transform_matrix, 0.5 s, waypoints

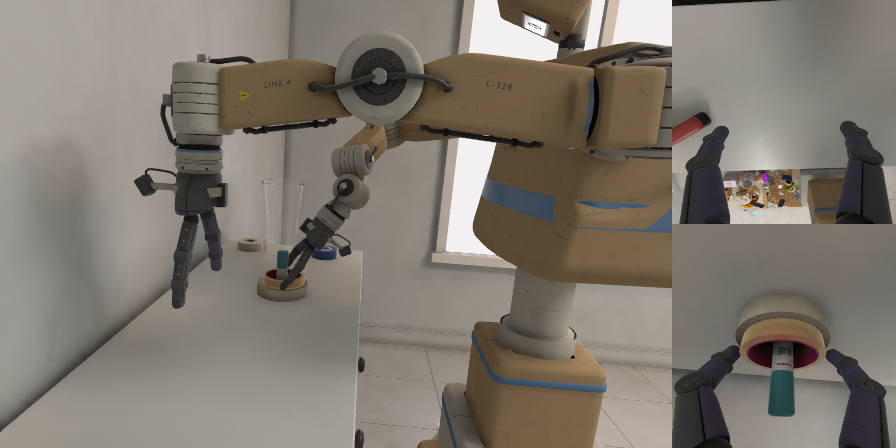R 490 -189 43, 57 11 -81, -19 98 0, 100, tips 0 -59 146, 0 58 147. L 547 195 160, 0 0 -100, 0 -100 0, 126, tips 0 75 146, 0 -74 147. Camera 332 808 384, 5 -98 -21, -100 -7 6
right matrix: -0.801 -0.189 0.568 0.490 -0.151 0.982 0.113 -0.189 -0.580 0.005 -0.815 0.043; gripper: 0.100; thumb: 0.000 -0.059 0.146; index: 0.000 0.058 0.147
left matrix: 1.000 0.000 -0.003 0.547 0.000 -1.000 0.001 0.195 -0.003 -0.001 -1.000 0.160; gripper: 0.126; thumb: 0.000 0.075 0.146; index: 0.000 -0.074 0.147

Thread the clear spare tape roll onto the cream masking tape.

right matrix: -0.797 -0.189 0.574 0.469 -0.155 0.982 0.109 -0.193 -0.584 -0.002 -0.812 0.083; gripper: 0.113; thumb: 0.000 -0.066 0.146; index: 0.000 0.065 0.147
left matrix: 1.000 0.000 -0.001 0.547 0.000 -1.000 0.000 0.195 -0.001 0.000 -1.000 0.160
